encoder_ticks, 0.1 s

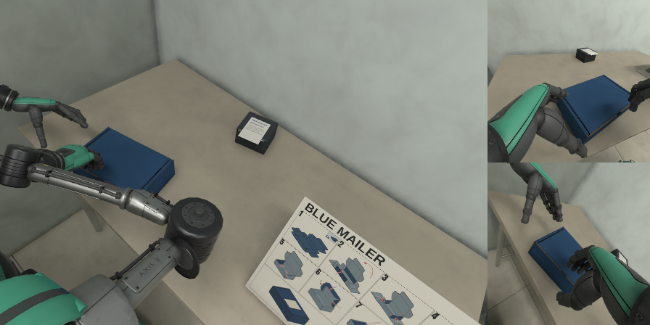R joints 78 12 -86 122 33 -98 84, 358 114 142, 7 2 -100, 95 30 7, 52, tips 15 14 124, 21 80 125, 4 80 125, -13 80 122, -27 83 109. L joints 1 49 14 110 93 -69 5, 446 269 131, -14 -66 -74, -97 24 -3, 96, tips 15 12 123, 21 -105 124, 4 -106 125, -13 -106 122, -28 -103 103. Torso joints 240. Base. Camera 127 -392 775, 61 21 -76, 47 -88 13
2940,2185,1065,3436,2418,938,3005,52,15,14,124,21,80,125,4,80,125,-13,80,122,-27,83,109,2054,2603,2206,3298,3105,1267,2103,96,15,12,123,21,-105,124,4,-106,125,-13,-106,122,-28,-103,103,240,0,0,2048

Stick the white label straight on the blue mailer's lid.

2940,2185,1065,3436,2418,939,3005,73,15,0,125,22,95,126,5,91,126,-12,62,112,-26,69,107,2054,2603,2205,3298,3105,1267,2103,96,15,13,123,21,-105,124,4,-107,125,-13,-107,122,-28,-105,103,240,0,0,2048
